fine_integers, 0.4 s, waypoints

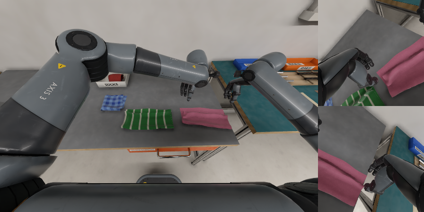R 514 -387 931, -35 5 -94, 93 -13 -35, 37, tips 17 20 123, 26 73 124, 6 73 124, -15 73 121. L 534 -164 927, -34 4 -94, -94 9 34, 36, tips 17 -21 123, 26 -73 125, 6 -73 125, -15 -73 121. Base. Head 0 52. Camera 125 0 1361, 62 0 -79, 0 -100 0
51412,-38742,93062,-21491,-18754,3428,3674,1694,1993,12335,2593,7312,12420,560,7321,12433,-1493,7309,12067,53425,-16385,92679,19364,-21401,-3813,3572,1685,-2063,12347,2588,-7271,12457,560,-7299,12477,-1491,-7301,12118,0,0,0,-16,9079

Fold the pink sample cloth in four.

50694,-38679,92385,-21811,-19032,3012,2784,1693,2493,12335,2593,7012,12420,560,6821,12433,-1493,6909,12067,52456,-16565,92117,19762,-21528,-3292,2466,1685,-2663,12347,2588,-6771,12457,560,-6799,12477,-1491,-6801,12118,0,-1,3,-2,9077
